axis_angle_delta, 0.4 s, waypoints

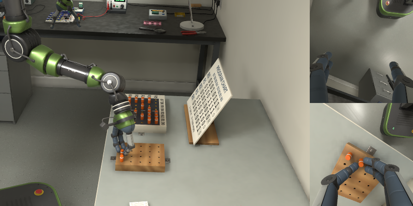R 361 -521 51, 0 0 -100, -21 98 0, 11, tips 0 -15 145, 12 13 147, -12 14 146. L 442 593 138, 0 0 -100, -100 0 0, 126, tips 0 75 145, 12 -74 147, -12 -74 147. Base. Camera -85 -1660 895, 39 79 -47, 91 -41 5

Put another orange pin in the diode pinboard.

right position: 0.0 -0.1 -0.1; rotation: -0.76 -0.65 0.06 0.1; gripper: 0.4; thumb: 0.0 0.5 -0.1; index: 0.0 -0.4 -0.1; middle: 0.0 -0.4 -0.1
left position: 0.0 0.0 0.0
base: 0.0 0.0 0.0
